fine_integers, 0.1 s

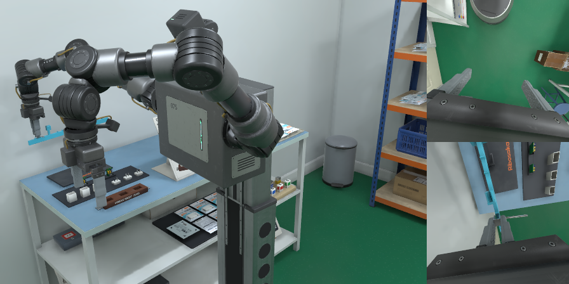R 364 -788 1045, 0 -1 -100, -15 99 0, 13. L 546 204 1231, 0 0 -100, 0 100 0, 110. Base. Camera 873 1073 1703, -57 -73 -38, -78 62 -2
36414,-78815,104459,2403,-31280,74,1280,54553,20379,123131,0,-31409,0,11000,0,0,0

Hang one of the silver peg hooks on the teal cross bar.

36429,-78838,103929,2416,-31291,75,0,54515,20381,123150,0,-31413,1,11000,11,1,0
